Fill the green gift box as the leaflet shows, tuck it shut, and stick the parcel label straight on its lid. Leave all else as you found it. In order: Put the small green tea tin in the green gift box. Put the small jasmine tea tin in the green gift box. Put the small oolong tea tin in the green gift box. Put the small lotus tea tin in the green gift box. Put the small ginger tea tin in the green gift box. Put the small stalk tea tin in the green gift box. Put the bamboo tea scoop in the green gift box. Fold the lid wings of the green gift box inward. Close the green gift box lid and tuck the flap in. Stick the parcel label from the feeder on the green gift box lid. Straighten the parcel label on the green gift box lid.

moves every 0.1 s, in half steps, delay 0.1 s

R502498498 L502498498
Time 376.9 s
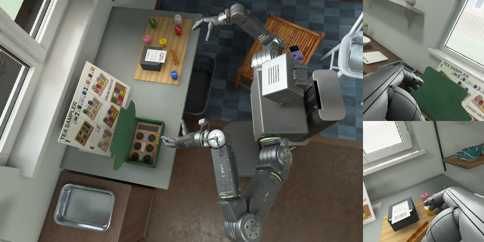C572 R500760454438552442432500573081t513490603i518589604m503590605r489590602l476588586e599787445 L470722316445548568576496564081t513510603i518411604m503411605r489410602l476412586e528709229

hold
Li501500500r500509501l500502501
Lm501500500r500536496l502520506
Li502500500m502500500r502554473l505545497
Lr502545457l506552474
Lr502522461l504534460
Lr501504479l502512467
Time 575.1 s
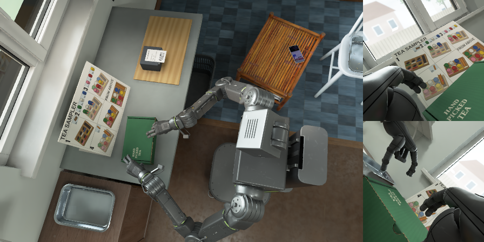C572 R440785337434575492429435474056t513505605i520574605m506573605r492533555l482533550e538788396 L416780296469585542577548458066t513500605i520422605m505422605r492467556l482467549e488783211

R539478627490504521500 L516492504488506497500
R537480629492504519500 L515494506488506499500
R533486628492504517500 L515494506488508499500
R531490630494504515500 L517494506488508499500
R529492630495506514500 L517494506488508497500
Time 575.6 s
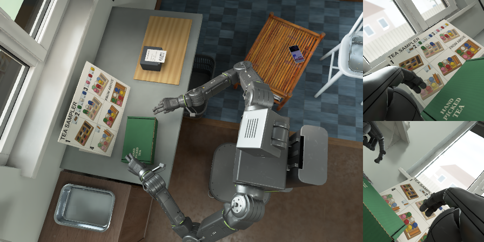C572 R447781363425566489437425480056t513505605i520573605m506573605r492533555l482533550e561778409 L419779297473589537576544451066t513500605i520422605m505422605r492467556l482467549e485780211

R526492631495506514500 L517494506488506497500
R526492631495506512500 L517496506488506497500
R526492631495504512500 L515496506488506499500
R524492631495504510500 L515494506488508499500
R524492631495504510500 L517496506488508497500
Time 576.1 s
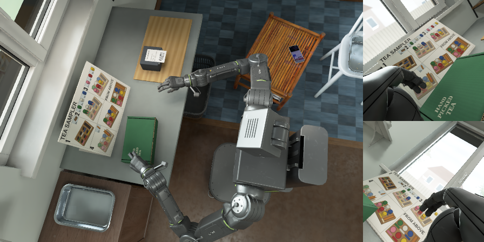C572 R452779394419557489444418486056t513505605i520573605m506573605r492533555l482533550e574771412 L422778298476593529573537443066t513500605i520422605m505422605r492467556l482467549e483778212

R524492631495502508500 L517494506488508497500
R526492633495502508500 L517496506488506497500
R526492633 L517494506488508499500
R526490631497502506500 L517496506488508499500
R528488632497500506500e482474516 L517496506488508497500e485482505
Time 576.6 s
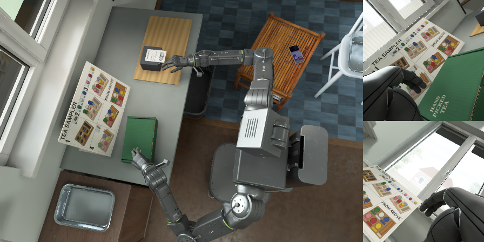C572 R457777423416553487448415489056t513505605i520573605m506573605r492533555l482533550e576763415 L426777300479595522570530436066t513500605i520422605m505422605r492467556l482467549e480775213

R529488630495498506500e474476517 L518494504488506497500e484476502
R529488622e466476517 L518494504488506497500e482472500
R528488612498498502500 L518494504488506499500e482472500
R527490591498498502500 L517496506488508499500e482472502
R521494571498496500500 L516496504488508497500e484476500
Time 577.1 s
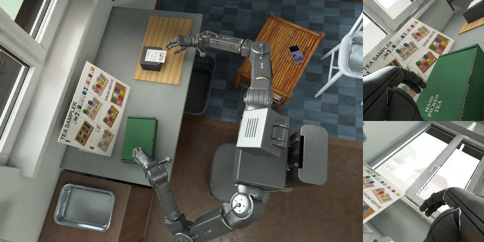C572 R462775447415550484451414490056t513505605i520573605m506573605r492533555l482533550e569758418 L429777301482597514568523430066t513500605i520422605m505422605r492467556l482467549e476770214

R514494542 L512496501e488482503
hold
hold
hold
hold
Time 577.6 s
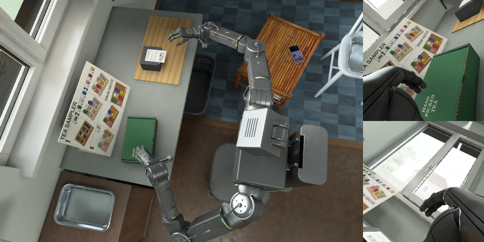C572 R464774455415550482451414490056t513505605i520573605m506573605r492533555l482533550e566758419 L431776302483598511566519428066t513500605i520422605m505422605r492467556l482467549e475767214

hold
hold
R502498496 L500500498
L500500496
R503496494
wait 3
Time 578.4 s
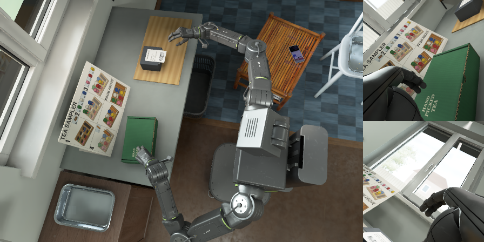C572 R464774454415550482451414490056t513505605i520573605m506573605r492533555l482533550e566757419 L431776301483598511566519428066t513500605i520422605m505422605r492467556l482467549e475767213

R500518498t500502500i500497500m500497500
R496538498502500502500t500508500i500492500m500492500
R494552497t500511500i500488500m500488500
R492554497t500511500i500488500m500488500
R490554495t500510500i500495500m500493500
R486552495500500500500t500503500i500495500m500495500
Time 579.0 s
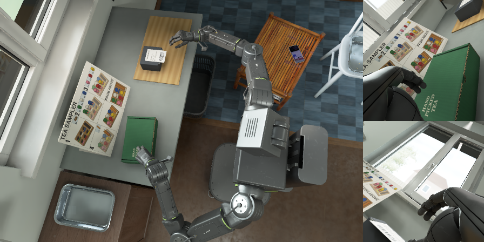C572 R463785454415550483452413489030t513517605i520560605m506560605r492533555l482533550e561764417 L431776301483598511566519428066t513500605i520422605m505422605r492467556l482467549e475767214

R477544492t500504500m500497500
R465536490t500501500i500498500m500498500
R455522487t500508498i499496499m500496499r500501499l500500499
R451512487t500502500i500498500m500499500r500501501l501500500
R455502487i500499500
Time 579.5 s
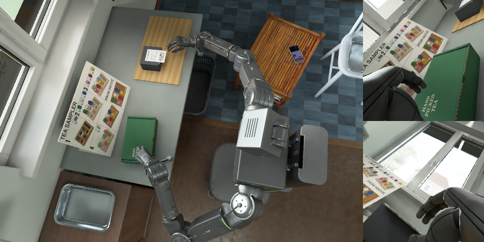C572 R456792453415549482452413490021t513523604i520556605m505556605r492534554l482533550e551770414 L431776301483598511566519428066t513500605i520422605m505422605r492467556l482467549e475767214

R463498490l500500501
R477496492
hold
hold
hold
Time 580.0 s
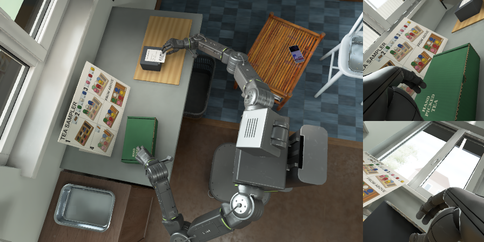C572 R449792451415550482451413490022t513522605i520556605m506556605r492534556l482533550e546770413 L431776301483598511566519428066t513500605i520422605m505422605r492467556l482467549e475767214

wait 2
Rt500506500i500495500m500495500
hold
Rt500506500i500495500m500495500
Rt500506500i500495500m500495500
Rt500506500i500495500m500495500
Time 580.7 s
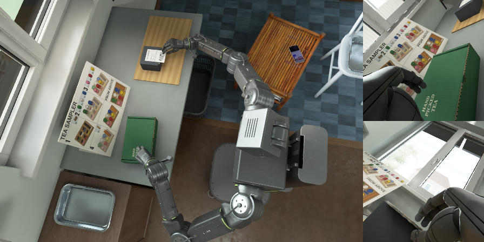C572 R449792451415550482451413490008t513529605i520550606m506550606r492534556l482533550e546770413 L431776301483598511566519428066t513500605i520422605m505422605r492467556l482467549e475767214

Rt500506500i500495500m500495500
Rt500506500i500494500m500494500
Ri500494500m500494500
Rt501509496i499496498m499496497r500500499l500500499
Rt502519492i498493496m499493495r500500497l501500498
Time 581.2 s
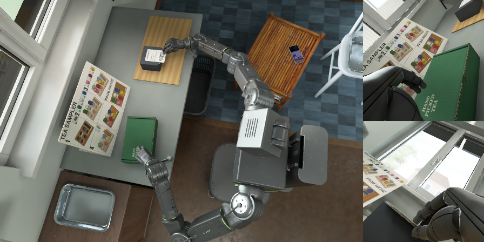C572 R449792451415549483452413490002t513532606i521545606m506546607r492534556l482533550e546770413 L431776301483598511566519428066t513500605i520422605m505422605r492467556l482467549e475767214

Rt503525488i497491495m499490493
Rt503521490i497489495m499488494l501500498
R504492498t502518491m499487493r499500498l501500498
R506476497r499500498
R515456495t502517492r500500498l500500498
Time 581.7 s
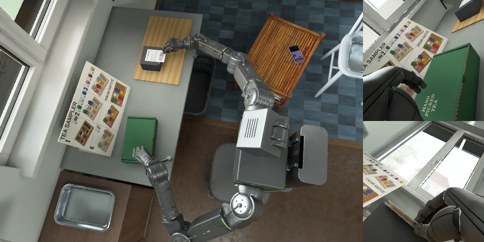C572 R449790451415549482452413490000t512537603i519545605m508546605r491534552l483533547e547770413 L431777301484598511566519428066t513500605i520422605m505422605r492467556l482467549e475767214

R523436494t503517492r500500498l500500498
R531422493
R531418491r500500498l500500498
R529418491
R527420491
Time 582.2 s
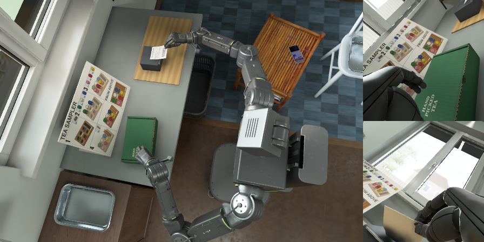C572 R455775451415550483451413490000t512537603i519544605m508545605r492534549l482533545e560761418 L431776301483598511566519428066t513500605i520422605m505422605r492467556l482467549e475767213

R524422486t504517492r500501498l500501499
R518424478
R507438456500496502500
R493458431500494502500
R484478408500492500500
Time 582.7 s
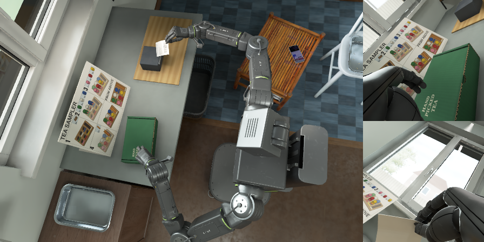C572 R457761442415550481452413489000t512537603i519544605m508545605r492535548l482534543e568752421 L431776301483598511566519428066t513500605i520422605m505422605r492467556l482467549e475767213

R475490391500492500500
R470496380m496488493r499501499l500501499
R469500376500494502500
R469500374
R469500372
